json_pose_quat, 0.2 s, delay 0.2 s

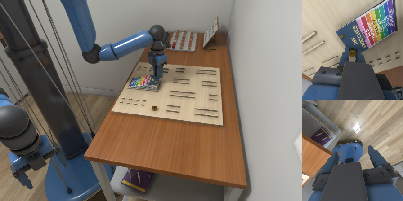R 474 -166 90, 0 0 -100, 0 -100 0, 94. L 275 475 61, 0 0 -100, -100 6 0, 24. Base. Camera 940 -117 626, -60 48 -64, 66 75 -5
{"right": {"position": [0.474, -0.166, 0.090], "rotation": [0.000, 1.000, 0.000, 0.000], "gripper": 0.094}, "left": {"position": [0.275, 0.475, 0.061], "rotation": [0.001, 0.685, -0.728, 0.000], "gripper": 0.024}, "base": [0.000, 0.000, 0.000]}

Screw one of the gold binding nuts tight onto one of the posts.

{"left": {"position": [0.274, 0.475, 0.061], "rotation": [0.001, 0.566, -0.824, 0.000], "gripper": 0.034}}
